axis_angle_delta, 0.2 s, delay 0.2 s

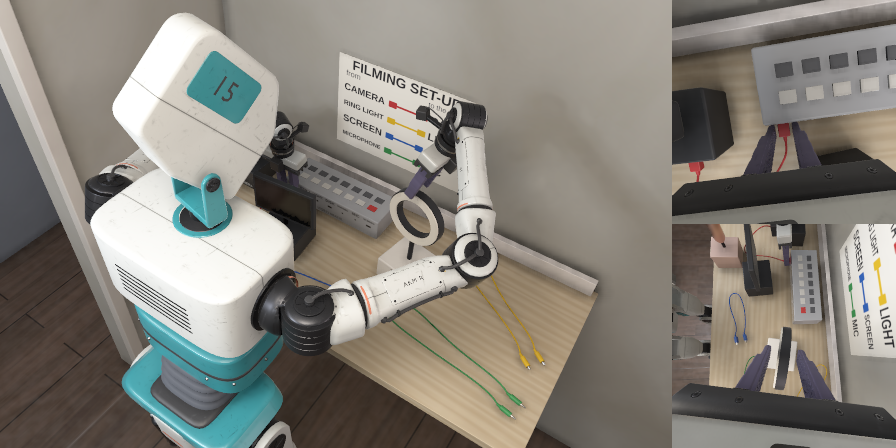R 574 -175 1104, 6 33 -94, 98 -18 0, 48. L 619 252 830, 14 1 -99, 0 -100 -1, 30. Base. Camera -405 -581 2049, 58 38 -72, 56 -82 2

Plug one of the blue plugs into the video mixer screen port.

right position: 0.0 0.0 0.0
left position: -0.5 0.0 2.2; rotation: 0.13 0.98 -0.17 0.1; gripper: 3.5
base: 0.0 0.0 0.0
